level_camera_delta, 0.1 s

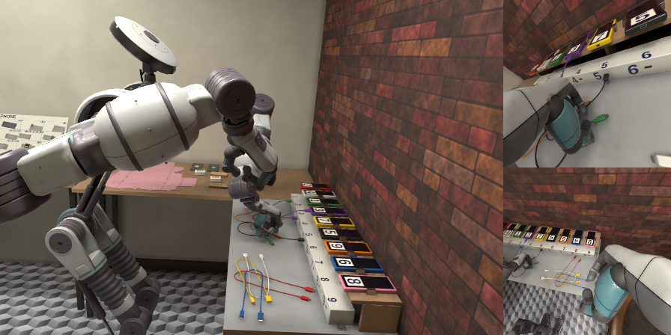R -5 290 878, -35 80 49, 90 42 -5, 9, tips 24 37 133, 26 80 135, 8 54 93. L 108 685 1391, 3 100 2, -79 4 -61, 4, tips 24 -41 133, 26 -75 135, 9 -54 93. Base. Camera 707, 2 28 96, 100 -6 0

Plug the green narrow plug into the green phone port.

R500500500500500500501t500500500i500500500m500500500 L503512494t500500500i500500500m500500500 B500500500
